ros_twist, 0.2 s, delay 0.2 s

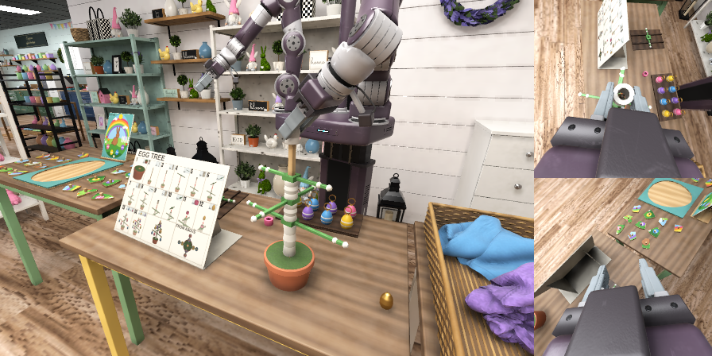R 355 -416 1225, 68 -31 -66, -41 -91 0, 56. L 507 239 1159, 7 -69 -72, -99 -10 1, 33. Base. Camera 934 618 1269, -63 -68 -36, -73 68 -1

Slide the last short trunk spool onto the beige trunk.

right_twist: {linear: {x: 0.000, y: 0.000, z: 0.000}, angular: {x: 0.00, y: 0.00, z: 0.00}}
right_gripper: {position: 0.056}
left_twist: {linear: {x: 0.001, y: -0.003, z: -0.060}, angular: {x: 0.00, y: 0.00, z: 0.00}}
left_gripper: {position: 0.000}
cmd_vel: {linear: {x: 0.000, y: 0.000}, angular: {z: 0.00}}
